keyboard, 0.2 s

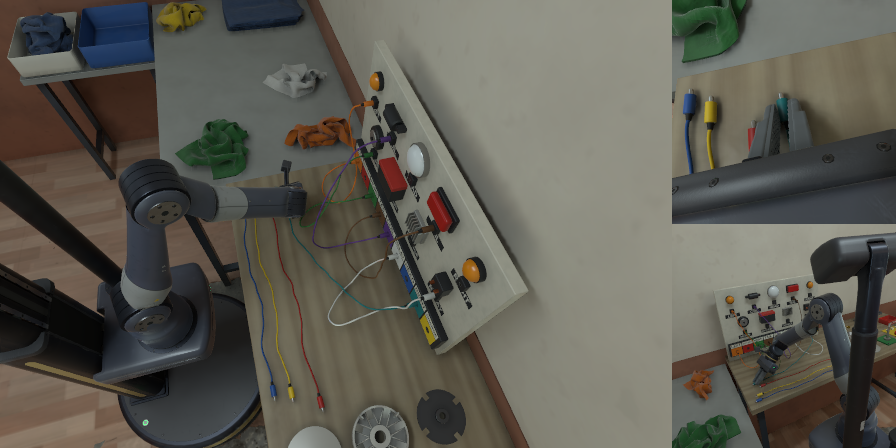R -139 910 662, -28 70 65, 92 1 39, 11. Base. Camera 925, 4 86 52, 100 -4 0

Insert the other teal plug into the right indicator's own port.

> r18 s2 x11
